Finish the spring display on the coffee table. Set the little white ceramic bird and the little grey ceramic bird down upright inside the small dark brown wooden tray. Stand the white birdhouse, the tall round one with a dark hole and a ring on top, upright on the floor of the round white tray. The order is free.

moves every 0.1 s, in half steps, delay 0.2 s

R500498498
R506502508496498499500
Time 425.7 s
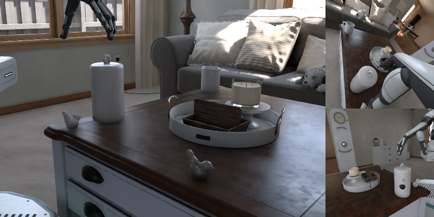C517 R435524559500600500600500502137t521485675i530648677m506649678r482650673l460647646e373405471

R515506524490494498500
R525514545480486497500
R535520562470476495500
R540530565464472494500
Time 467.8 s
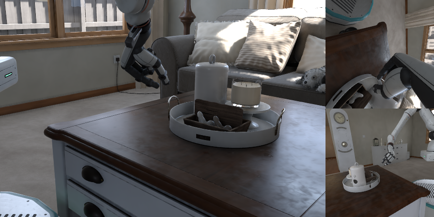C517 R499556513564570530429540558007t522546677i522587678m509562606r486557594l470556584e415418463

Rt499489500i499511500
hold
hold
hold
hold
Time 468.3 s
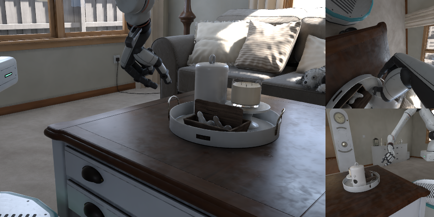C517 R499556513564570530429540558023t521536677i521597678m509562606r486557594l470556584e415418463

hold
hold
hold
hold
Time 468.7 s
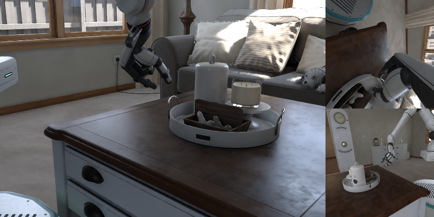C517 R499556513564570530429540558023t521535677i521598678m509562606r486557594l470556584e415418463

hold
hold
hold
hold
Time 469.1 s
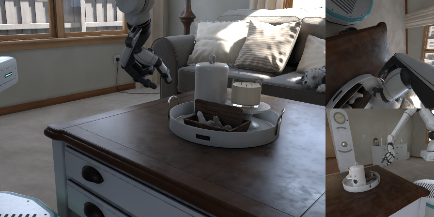C517 R499556513564570530429540558023t521535677i521598678m509562606r486557594l470556584e415418463

done
